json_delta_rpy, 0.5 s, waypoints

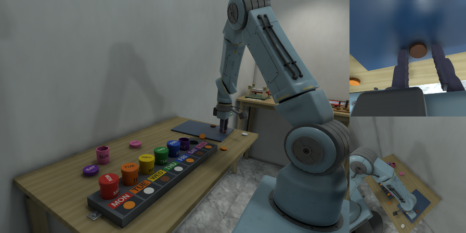R 405 -276 26, 0 -1 -100, 0 -100 1, 32. Base. Camera 73 586 343, 54 -79 -28, -82 -57 3

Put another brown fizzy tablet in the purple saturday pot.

{"arm": {"position": {"x": 0.0, "y": -1.9, "z": -6.7}, "rotation": {"roll": 0.4, "pitch": -0.1, "yaw": 0.1}, "grip": 0.31}, "base": {"forward": 0.0, "left": -0.6, "turn_left": 0.0}}
